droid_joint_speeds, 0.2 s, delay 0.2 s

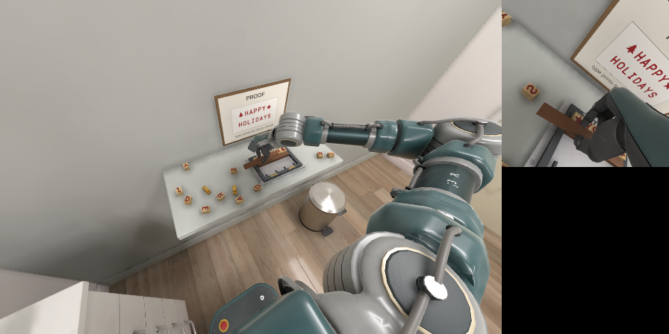R joints 90 82 -101 124 54 -56 54, 481 -291 913, 0 -1 -100, 100 0 0, 4, tips 15 33 124, 16 60 125, 7 44 64, -10 41 57, -22 41 51. Torso joints 663. Camera 120 -43 1380, 56 -31 -77, -49 -87 0

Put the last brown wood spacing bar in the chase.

[-0.09, 0.22, -0.02, -0.03, 0.01, 0.17, -0.16, 1.00, 0.000, 0.000, 0.000, 0.000, 0.000, 0.000, 0.000, 0.000, 0.000, 0.002, 0.008, -0.004, 0.000, 0.000, 0.000, 0.000]
